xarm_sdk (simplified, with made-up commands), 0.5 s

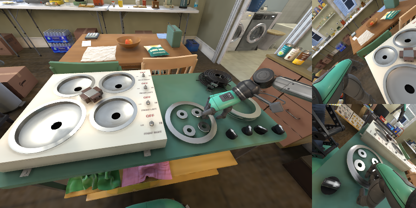R 435 -319 802, 0 0 -100, 10 100 0, 19, tips 17 23 106, 17 71 107, 6 43 75, -10 40 66, -21 39 60. L 517 380 1024, 0 0 -100, -100 0 0, 96, tips 15 12 123, 21 -106 124, 4 -106 125, -13 -107 122, -28 -104 102. Base. Head -10 33. Camera 192 -15 1195, 67 -14 -73, -17 -98 4
right.set_servo_cartesian([434.6, -319.3, 802.2, -179.8, 0.0, 174.4])
right.set_gripper_position(169)
right.move_thumb(17.2, 23.1, 106.4)
right.move_index(16.9, 70.8, 107.2)
right.move_middle(6.1, 43.5, 74.6)
right.move_ring(-9.9, 40.0, 66.4)
right.move_little(-21.5, 39.1, 59.7)
left.set_servo_cartesian([516.9, 379.7, 1023.9, 179.8, 0.0, -90.0])
left.set_gripper_position(850)
left.move_thumb(15.0, 12.0, 123.1)
left.move_index(21.1, -105.7, 124.2)
left.move_middle(4.0, -106.2, 125.3)
left.move_ring(-12.5, -106.9, 121.5)
left.move_little(-28.1, -104.4, 102.2)
base.move(0.0, 0.0, 0.0)
head.move(-9.9, 33.0)

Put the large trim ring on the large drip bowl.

right.set_servo_cartesian([434.7, -318.9, 793.8, -179.8, 0.1, 174.4])
right.set_gripper_position(135)
right.move_thumb(17.2, 28.0, 106.3)
right.move_index(17.0, 66.7, 107.8)
right.move_middle(6.1, 44.1, 74.0)
right.move_ring(-9.9, 40.1, 66.6)
right.move_little(-20.9, 39.2, 60.2)
left.set_servo_cartesian([516.8, 379.8, 1023.9, 179.8, 0.0, -90.0])
base.move(0.1, 0.1, 0.0)
